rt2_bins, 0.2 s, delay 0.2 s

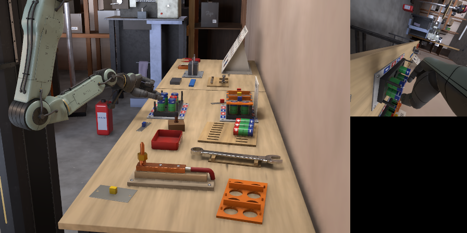R 238 405 88, 81 46 -37, -49 87 -1, 24, tips 19 27 148, 20 86 150, 8 53 87, -13 49 79. Base. Camera 916 -1054 513, -36 88 -31, 92 38 0

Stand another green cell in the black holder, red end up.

0 141 127 148 156 138 112 202 128 128 128 128 128 128 128 128 129 128 128 128 128 128 128
